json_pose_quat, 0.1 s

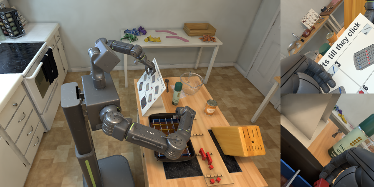R 555 -63 978, 8 13 -99, 25 96 15, 13, tips 12 27 104, 20 52 105, 6 53 105, -8 36 47, -18 35 43. L 442 227 1173, 5 -3 -100, -90 43 -6, 9, tips 13 -29 104, 20 -50 106, 5 -50 105, -8 -33 55, -18 -33 50. Base. Camera -1 -769 1894, 27 72 -64, 94 -33 3
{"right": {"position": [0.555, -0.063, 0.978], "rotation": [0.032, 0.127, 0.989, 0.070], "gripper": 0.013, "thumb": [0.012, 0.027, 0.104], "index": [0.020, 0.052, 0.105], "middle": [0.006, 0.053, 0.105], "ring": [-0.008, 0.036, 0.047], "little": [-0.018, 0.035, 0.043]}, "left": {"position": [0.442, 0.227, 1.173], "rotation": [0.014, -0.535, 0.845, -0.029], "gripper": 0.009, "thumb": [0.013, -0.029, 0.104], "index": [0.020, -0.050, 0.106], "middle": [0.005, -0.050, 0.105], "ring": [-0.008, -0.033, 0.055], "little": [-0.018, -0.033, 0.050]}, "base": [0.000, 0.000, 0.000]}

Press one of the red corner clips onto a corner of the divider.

{"right": {"position": [0.555, -0.064, 0.975], "rotation": [0.044, 0.131, 0.987, 0.077], "gripper": 0.000, "thumb": [0.015, 0.049, 0.095], "index": [0.018, 0.042, 0.101], "middle": [0.005, 0.043, 0.101], "ring": [-0.009, 0.036, 0.047]}, "left": {"position": [0.442, 0.228, 1.173], "thumb": [0.013, -0.028, 0.104], "ring": [-0.008, -0.034, 0.055], "little": [-0.018, -0.033, 0.049]}}
